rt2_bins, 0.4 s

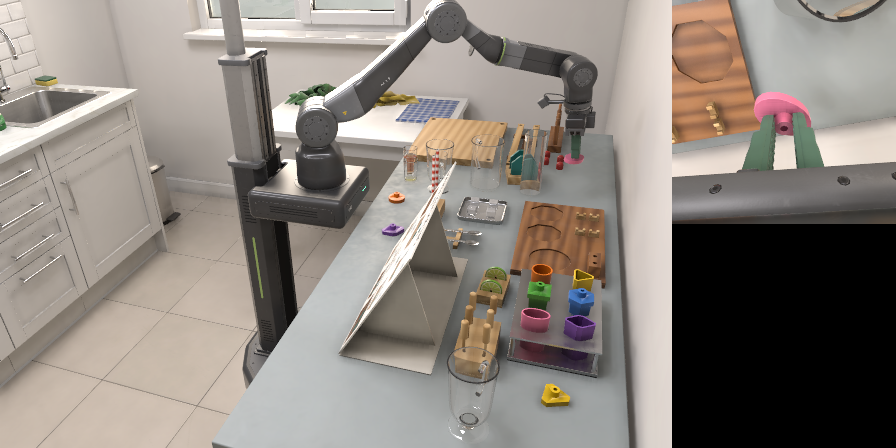R 752 176 1010, 10 6 -99, 7 100 7, 16. Base. Camera 693 -1446 1685, -33 80 -50, 94 35 -6

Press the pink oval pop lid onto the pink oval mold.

0 113 57 144 125 139 84 254 128 128 128
